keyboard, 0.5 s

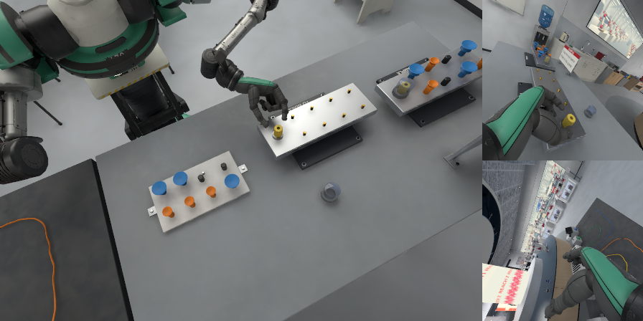R -655 172 95, 24 -10 -96, -91 32 -26, 96, tips 15 -12 123, 21 106 124, 4 106 125, -13 107 122, -28 104 102. L 45 560 391, 32 45 -83, -94 2 -35, 22, tips 15 -21 124, 15 -72 125, 7 -44 73, -10 -39 63, -22 -40 57. Base. Camera 665, -7 90 44, 100 8 0

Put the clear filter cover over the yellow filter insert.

L> d20 r19 s23 i13 e11 l2 z13 thumb 1 9 0 index 0 -9 0 ring 0 -1 2 little 1 1 1
